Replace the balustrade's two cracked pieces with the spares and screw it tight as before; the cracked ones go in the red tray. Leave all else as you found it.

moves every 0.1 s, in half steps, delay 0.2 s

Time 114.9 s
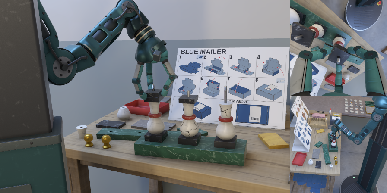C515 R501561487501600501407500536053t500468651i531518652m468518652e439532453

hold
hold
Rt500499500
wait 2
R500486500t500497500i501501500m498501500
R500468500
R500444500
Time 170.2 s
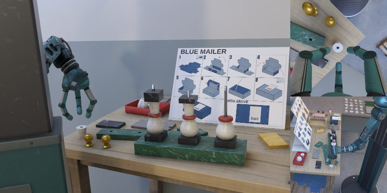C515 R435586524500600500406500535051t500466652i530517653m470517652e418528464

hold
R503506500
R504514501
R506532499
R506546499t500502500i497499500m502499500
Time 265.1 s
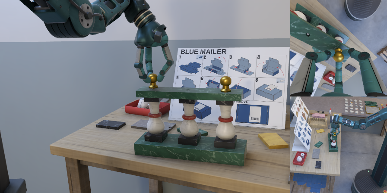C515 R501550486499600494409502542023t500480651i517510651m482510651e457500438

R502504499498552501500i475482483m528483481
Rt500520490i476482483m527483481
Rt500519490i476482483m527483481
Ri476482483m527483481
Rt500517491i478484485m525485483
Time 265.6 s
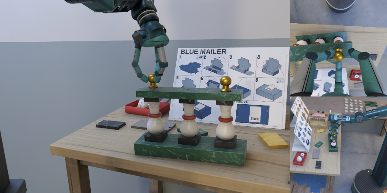C515 R501550487498600494444504583023t500480651i517510651m482510651e463484446

R500502500t500508497i490492495m512493494
R500498500498496501500t500499500i500500501m500500501
Ri501500500m499500500
R500500500501496502500t500499500i501501500m499501500
R500500500501474502500t500498499i501501499m499501499
R500500500500444500500i501501499
R500500500499424498500
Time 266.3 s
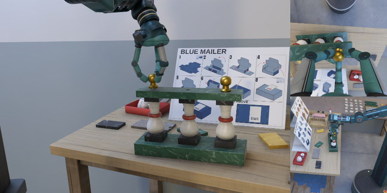C515 R501549487497600494442503582028t500478651i519511652m480511652e463485446

R497500500502408499500
R497500500502394499500t500497502i502501501m498501502
R499500498502386499500t500498501i499500500m500500501
R499500498502384499500t500503499i494496498m506496498
R500500497502382499500t500499501i501501501m500500501
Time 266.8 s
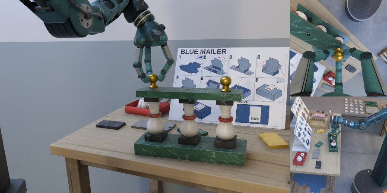C515 R501550487502600493402503521031t500476651i520512651m479512651e455505435

R502498499502386499500t500501500i499499500m502499499
R503498500502422499500t500504499i494497498m506496498
R503500500500472500500t500512496i486492494m514492493
R500502500500534500500t500511496i486492493m515491493
R500502500498586501500m514492493
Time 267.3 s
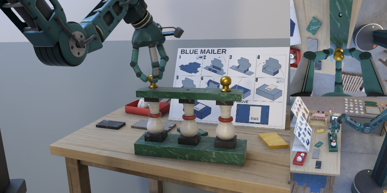C515 R501549487507600498428504430028t500476651i519511651m481511651e454516422

R501502502498610501500t500505498i491495496m510494495
R501502502498616501500i490495495
R502502499500618500500t500507497i488493494m512493494
R502502499499616498500t500509496i487493493m514492493
R502500499497604500500
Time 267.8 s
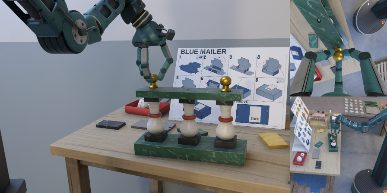C515 R501549487503600494400503495025t500479651i518510651m482510651e454509431

R502500499498590501500
R502502499498578501500t500507497i489494495m512493494
R500500497500552500500t500503499i495497498m505497498
R500500497500518500500t500499500i501500500m499500500
R500500500498476501500
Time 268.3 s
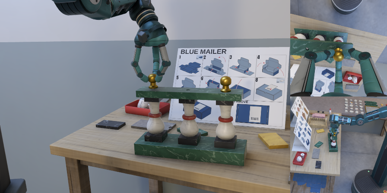C515 R501549487498600493436504577024t500479651i518510651m482510651e462487445

R500502500500440500500
R499502498502422499500
R499500498500406500500
R497500500500390500500
R497500500502384499500i498499500
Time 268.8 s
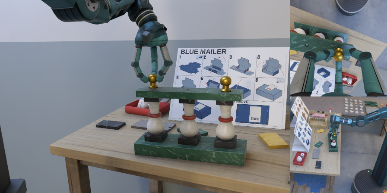C515 R501550487499600493418503557028t500478651i520511651m481511651e458496441

R499500498502382499500i498499499
R500500497502384499500i498499499
R500500497502390499500t500498501i499500500m500500501
R502498499502426499500t500503499i494497498m506497498
R503500500502476499500t500508497i488493495m512493494
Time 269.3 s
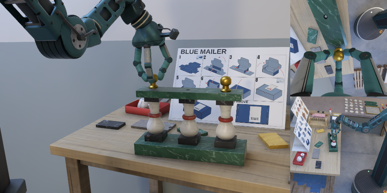C515 R501550487505600496411503455028t500477651i519511651m481511651e453514426

R501502502500538500500t500509497
R501502502498590501500t500506498i490494496m510494495
R501502502498614501500t500504498i492495496m509495496
R501502502498618501500t500506498i490494495m511494495
R501502502500618500500t500507497i488493494m512493494
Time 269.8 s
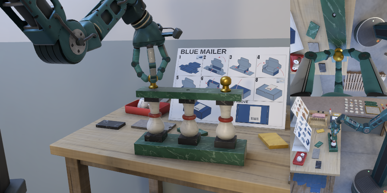C515 R501549486505600496411503455025t500479651i518510651m482511651e453514425

R501502502499618498500t500508497i487493493m514492493
R502502499497604500500
R502500499498590501500
R502500499498578501500t500507498i489494495m511494495
R502500499498550501500t500502499i496498498m504498498
